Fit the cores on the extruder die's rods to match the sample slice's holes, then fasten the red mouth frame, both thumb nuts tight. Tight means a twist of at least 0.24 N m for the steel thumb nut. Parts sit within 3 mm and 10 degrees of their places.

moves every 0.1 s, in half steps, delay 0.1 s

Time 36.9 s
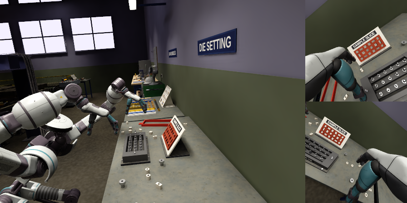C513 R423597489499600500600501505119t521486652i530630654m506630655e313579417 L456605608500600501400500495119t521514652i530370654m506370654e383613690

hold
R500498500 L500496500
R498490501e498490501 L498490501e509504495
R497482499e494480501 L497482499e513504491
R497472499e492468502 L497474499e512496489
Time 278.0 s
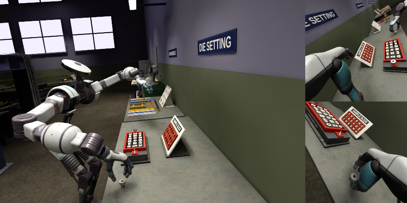C513 R443653471500600500585500553046t522525653i533591654m509591655e320582493 L472585676513598485437519575119t521537638i530348638m505348639e404548809

hold
R504508500t500502500i500499500m500498500
R509516500t500506500i500496500m500494500
R511520499i500496500
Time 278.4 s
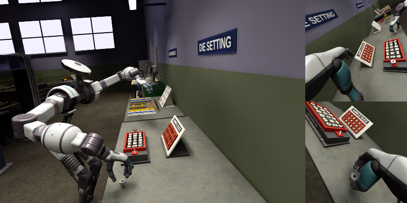C513 R443654471500600500585500553044t522526653i533590654m509590655e320582493 L471585676512598485437519575119t521537638i530348638m505348639e404548809

R509520500t500505500i500496500m500494500
R506524499t500505500i500496500m500494500
R502526499t500505500i500496500m500494500
R500518500t500505500i500496500m500494500
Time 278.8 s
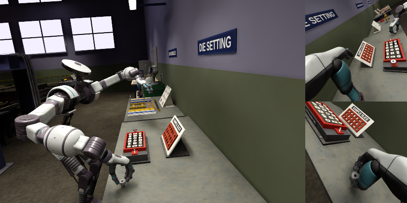C513 R445659471500600500585500553030t522533654i533585654m509582655e322584493 L472585676512598485437519575119t521537638i530348638m505348639e404548809

Rt500499499i500496500m500499499
Ri500496500
Ri500495500
Rt500504500i500499500m500498500
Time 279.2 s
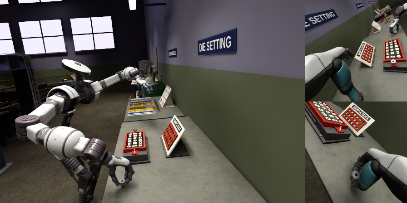C513 R445660471500600500585500553028t522532653i534580655m509580654e323584493 L472585676512598485437519575119t521537638i530348638m505348639e404548809

Rt501511498i500498499m500496499
Rt501511498m500495499
Rt501511497i499496498m500495498
Rt501511498i499495499m500494498
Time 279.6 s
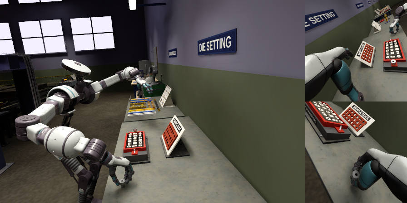C513 R445660471500600500585500553025t522535653i534580654m509579654e323584493 L472585676512598485437519575119t521537638i530348638m505348639e404548809

hold
R500496500
R500474504m500494498
R503448514500496500500e495480498
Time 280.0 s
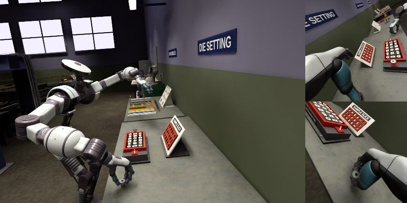C513 R445660471500600500585500553024t522535653i534580655m509579654e323584493 L472585676512598485437519575119t521537638i530348638m505348639e404548809

R508430541500490500500t500512497i499494498
R515424569500486500500
R516434589500484500500t501514496m499492497
R519442594500482500500t501515496i499493498
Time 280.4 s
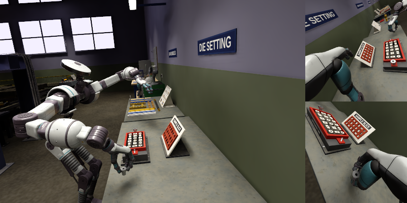C513 R447645482500600500580500559024t522535653i534580654m509579654e321581493 L471585676512598485437519575119t521537638i530348638m505348639e404547809

R519454599501482502500t501516496m500491497
R522458600503482501500
R522464604502482499500e522496502
R521470607502482499500e529496503
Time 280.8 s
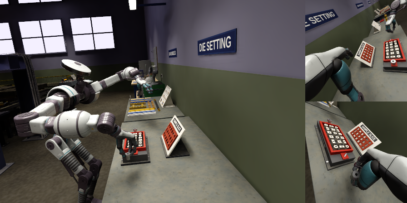C513 R451636503500600500572500570024t522536653i534580654m509579655e324580493 L472585676512598485437519575119t521537638i530348638m505348639e404547809

R522478609500484500500e534500504
R520488605501484502500e537502505
R519508590503486501500e532504505
R514524568502488499500
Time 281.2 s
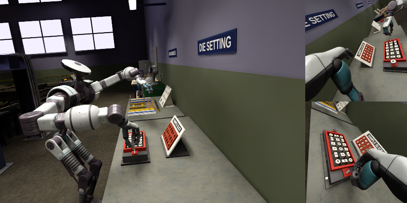C513 R456632525500600499563501578024t522536653i534580654m509579655e330579494 L472585676512598485437519575119t521537638i530348638m505348639e404548809

R507524535
R501514511
hold
hold
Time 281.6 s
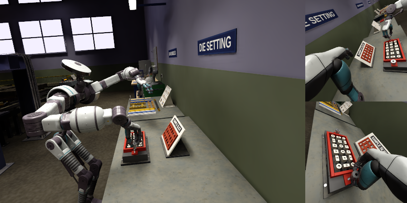C513 R458636532500600500560500580024t522536653i534580654m509579655e334581495 L472585676512598485437519575119t521537638i530348638m505348639e404548809

hold
hold
R500500500
R498502501
R496502500
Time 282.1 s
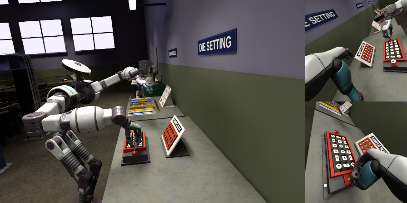C513 R458636532500600500560500580024t522536653i534580654m509579655e334581495 L472585676512598485437519575119t521537638i530348638m505348639e404548809

R494502501
R496504502
R498508501
R500510500
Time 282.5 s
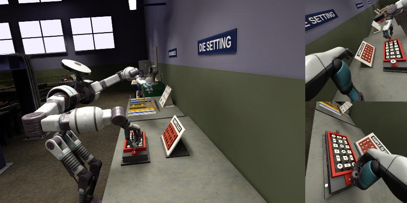C513 R457637532500600500560500580024t522536653i534580654m509579655e333581494 L472585676512598485437519575119t521537638i530348638m505348639e404548809

R500510500
R500512500
R500512500
R500512500
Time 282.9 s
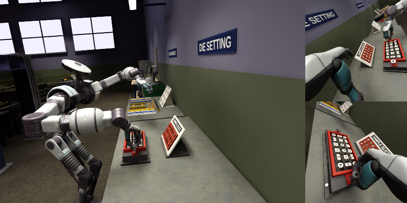C513 R457640532500600500560500580024t522536653i534580654m509579655e333581494 L472585676512598485437519575119t521537638i530348638m505348639e404548809

R500510500
R500508500
R500504500
hold
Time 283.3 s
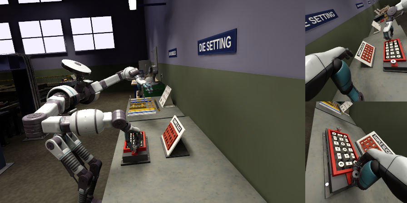C513 R457642532500600500560500580024t522535653i534580654m509579655e333582495 L472585676512598485437519575119t521537638i530348638m505348639e404548809

hold
R500502500501530502500
R500502500501560502500
R500502500500574500500
R499502498499572498500
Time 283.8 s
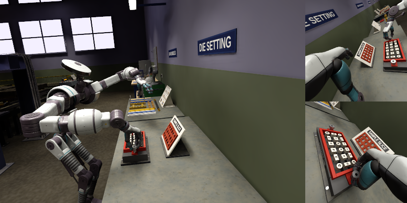C513 R457642532499600500575501566023t522535653i534579654m509578654e329581494 L472585676512598485437519575119t521537638i530348638m505348639e404548809

R500502500501570497500
R500502500501570497500
R498502501500570500500e490492499
R500502500500570500500
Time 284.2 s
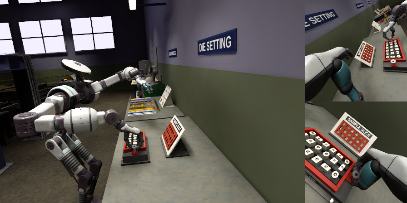C513 R457642532500600500598500519023t522535653i534579654m509578654e322580493 L471585676512598485437519575119t521537638i530348638m505348639e404548809

R500502500499570498500e513514502
R500502500499578498500t502516495
R500502500498588501500
R500502500498574501500
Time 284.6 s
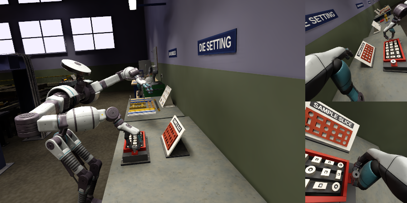C513 R456642532500600501594500467023t522536653i534580654m509579654e325581493 L471585676513598485437519575119t521537638i530348638m505348639e404547809

R500502500497538499500
hold
hold
hold
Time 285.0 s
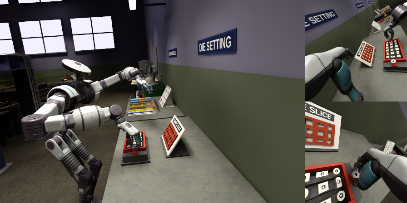C513 R456642532501600500578499438023t522535653i534579654m509578654e331584494 L472585676512598485437519575119t521537638i530348638m505348639e404547809

Rt501508498i499496499m500496498
R500500500t499500500i500499500m500499500
R500502500501500502500t500499500i500501500m500501500
R504502500500498500500
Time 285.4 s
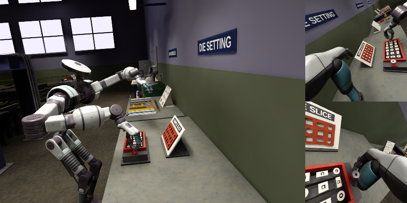C513 R456642532501600500578499438025t522534653i534580654m509579655e332584495 L472585676512598485437519575119t521537638i530348638m505348639e404547809

R521500505495488496500t500499500i500501500m500501500
R540498510493476490500i500502500m500502500
R547498507495472491500t501498499i500505500m500505500
R542500498498470496500t501498499i500509500m500510500
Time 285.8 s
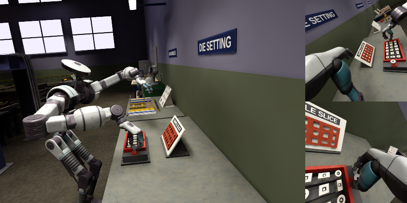C513 R461641533504600497585495447036t522525654i534582654m509581654e333585495 L471585676513598485437519575119t521537638i530348638m505348639e404547809

R536500492499470498500t499499499i500508500m500510500
R529500487501470497500m500506500
R520500482501470497500t496503499
R511500478502470499500t494503499
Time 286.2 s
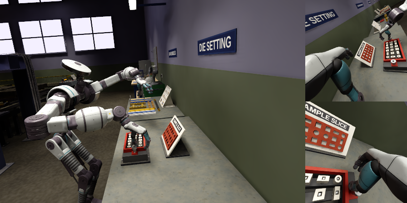C513 R469642533505600498594494467050t527521653i534590654m509591654e334585495 L472585677512598485437519575119t521537638i530348638m505348639e403547809

R503500476500468500500t490504499
R495500473499468498500t487501500
R484502475499468498500t486496501
R474506482502468499500t488491501
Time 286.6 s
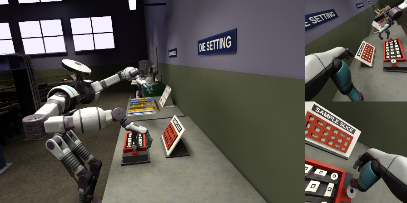C513 R470641529506600499599494487037t523533651i534591654m509591654e332584495 L472585677512598485437519575119t521537638i530348638m505348639e403547809

R469506494502468499500t493487502
R472502506502468499500t498487501
R475498516500470500500t502491501
R477500521500470500500t506500500
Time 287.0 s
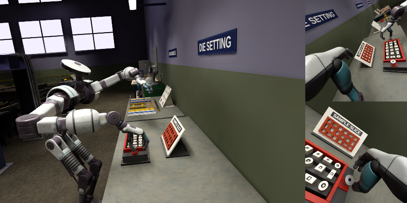C513 R464641528506600501599494510050t514521653i534591654m509591654e325583493 L471585676512598485437519575119t521537638i530348638m505348639e404548809

R482502526500470500500t507504500
R488500532502470499500t508506500
R496500534503470501500t507507500
R504500537501470502500t506508500
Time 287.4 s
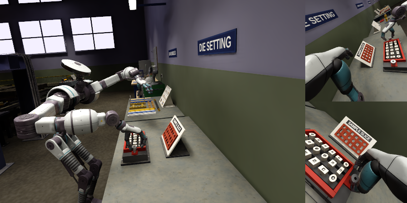C513 R460642534506600501595494532051t518519653i534591654m509591654e323582493 L471585676512598485437519575119t521537638i530348638m505348639e404548809

R514500534500470500500t505509500
R520498528502470499500t503511499
R523500517503470501500t500511499
R525500509501472502500t497509499e542506507
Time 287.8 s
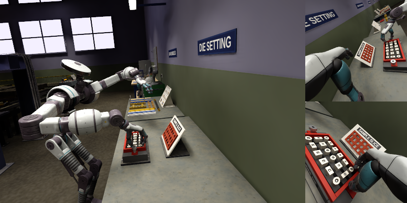C513 R462642541505600503585494552046t527524653i534591654m509591654e328584494 L471585677513598485437519575119t521537638i530348638m505348639e404547809

R524500498500470500500t495506499
R521500489500470500500t492502500
R513502482500474500500t491498500
R507504476500480500500t491494501
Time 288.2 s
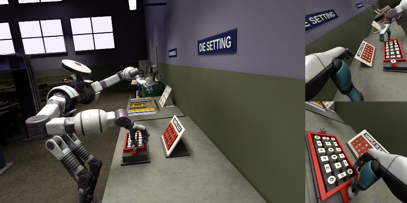C513 R466641541504600504573494569036t526535652i534591654m509591654e336586495 L472585677513598485437519575119t521537638i530348638m505348639e404548809

R500504470500488500500t493490501
R493504470t495487501
R485504472t498485502
R477502478t501484502
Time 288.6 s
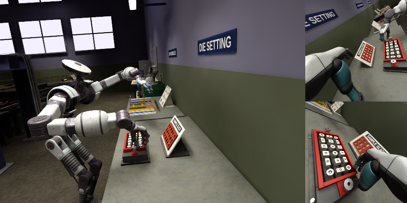C513 R466641536504600505567493574037t516533652i534591654m509591654e338587496 L472585676512598485437519575119t521537638i530348638m505348639e404548809

R473502487t504486502
R471500497t506491501
R474500507t507496500
R480500513t504503500
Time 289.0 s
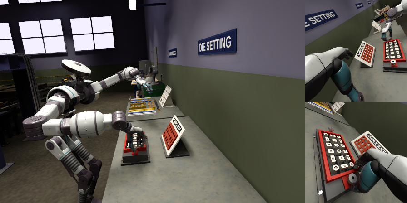C513 R460642534504600505567494574053t519517654i534591654m509591654e333586495 L471585676512598485437519575119t521537638i530348638m505348639e404548809

R485502519t502507500
R489502522t501509500
R498500526t501509499
R507500526t501509499
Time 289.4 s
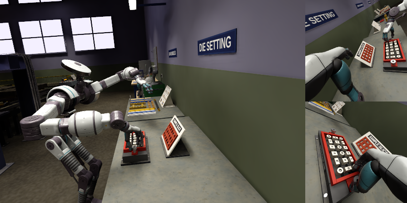C513 R457642538504600505568494573052t521519654i534591654m509591654e330586494 L471585676512598485437519575119t521537638i530348638m505348639e404548809

R516500525t500510499
R523500522500498500500t498511499
R529500512t497511499e528500505
R530500502t495508499
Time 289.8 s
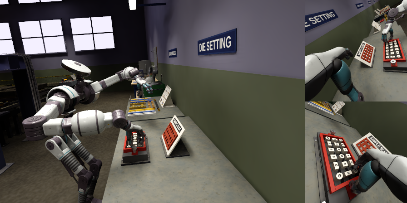C513 R460642543504600505567494574046t526525654i534591654m509591654e333587495 L471585676513598485437519575119t521537638i530348638m505348639e404548809

R529500491
R525502482t491501499
R519502476t492496500
R512502471t493492500
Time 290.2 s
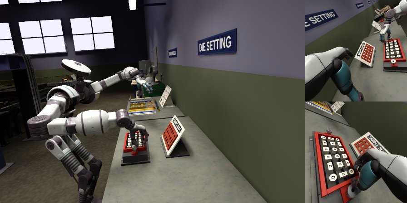C513 R466642541504600505567494574035t522536652i534591654m509591654e338587496 L472585677512598485437519575119t521537638i530348638m505348639e404548809

R502502470t495489501
R495504469t498487501
R486504474t500486502
R478504480t503486502
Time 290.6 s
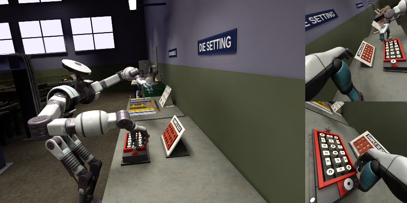C513 R466642536504600505567494574039t515531651i534591654m509591654e338587496 L472585676512598485437519575119t521537638i530348638m505348639e404548809

R473502487t505488502
R471502497t507492501
R473500505t508497501
R477500512t506501500
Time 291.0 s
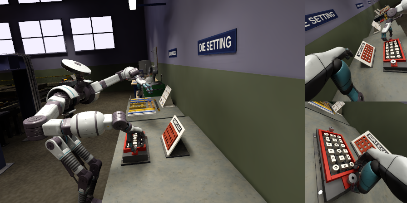C513 R461642534504600505567494574053t519517653i534591654m509591654e333586495 L472585676512598485437519575119t521537638i530348638m505348639e404548809

R485500519t501506500
R492502523t500507500
R499500523t499508500
R506500524t499509499
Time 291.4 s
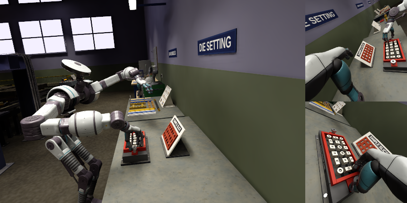C513 R458642538504600505567494574052t522518654i534591654m509591654e330586494 L471585676512598485437519575119t521537638i530348638m505348639e404548809

R515500524t499510499
R523500522t498512499
R530500513t496512498e528500505
R531502504t494511498
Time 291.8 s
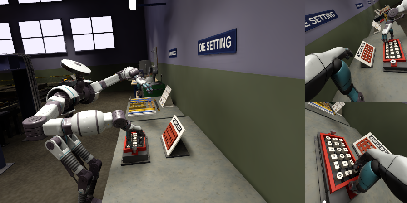C513 R460642542504600505567494574046t526524654i534591654m509591654e333587495 L471585676513598485437519575119t521537638i530348638m505348639e404548809

R529502491t492507499
R526502481t492502500
R519500476t493497500
R511502474t494493501
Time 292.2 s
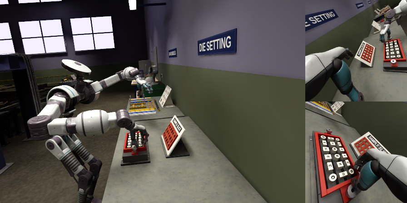C513 R466642541504600505567494574035t522535652i534591654m509591654e338587496 L472585677512598485437519575119t521537638i530348638m505348639e404548809

R505502479t496490501
Rt497488501
Rt499487501
Rt501486502
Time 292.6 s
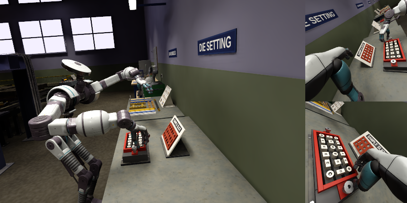C513 R467642539504600505567494574038t516533652i534591654m509591654e339587496 L472585676512598485437519575119t521537638i530348638m505348639e404548809

Rt503486502
Rt505485502
Rt506486502
Rt508485502
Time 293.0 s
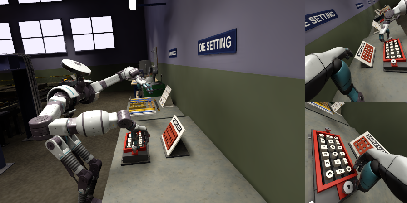C513 R467642539504600505567494574042t516529652i534591654m509591654e339587496 L472585677512598485437519575119t521537638i530348638m505348639e404548809

Rt509485502
Rt510485501
R490504490t510485501
R487504480t511484501
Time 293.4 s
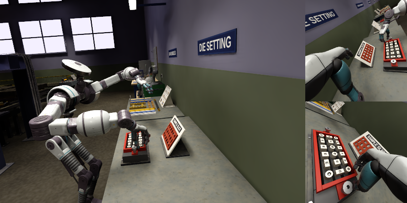C513 R468642539504600505566494575043t517528653i534591654m509591654e340587496 L472585677512598485437519575119t521537638i530348638m505348639e404548809

R480504475t511483501
R473504476t512484501
R469504485t513489501
R470500496t510498501
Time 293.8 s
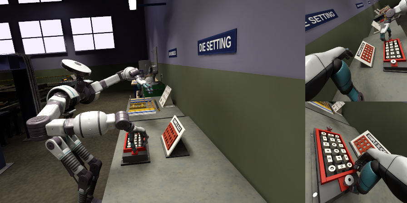C513 R464642534504600505566494574058t524512654i534591654m509591654e337587496 L472585676512598485437519575119t521537638i530348638m505348639e404548809

R475500504t501505500
R478500510t494511500
R483502516t492511499
R488502520t494509499
